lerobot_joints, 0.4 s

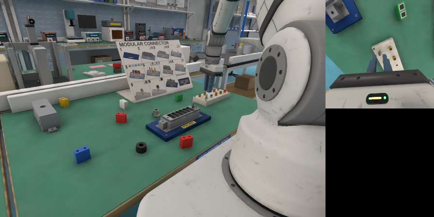R joints 45 48 87 0 45 -116, 493 -432 77, 0 0 -100, 94 -33 0, 18. Torso joints 529. Base. Camera 26 275 346, 67 -61 -42, -66 -75 4
{"j1.pos": 45.0, "j2.pos": 48.3, "j3.pos": 86.9, "j4.pos": 0.3, "j5.pos": 44.8, "j6.pos": -116.0, "grip.pos": 16, "t1.pos": 528.6, "forward.pos": 0.0, "left.pos": 0.0, "turn_left.pos": 0.0}

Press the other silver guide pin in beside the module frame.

{"j1.pos": 44.9, "j2.pos": 49.2, "j3.pos": 87.0, "j4.pos": 0.3, "j5.pos": 43.8, "j6.pos": -115.9, "grip.pos": 16, "t1.pos": 528.5, "forward.pos": 0.0, "left.pos": 0.0, "turn_left.pos": 0.0}
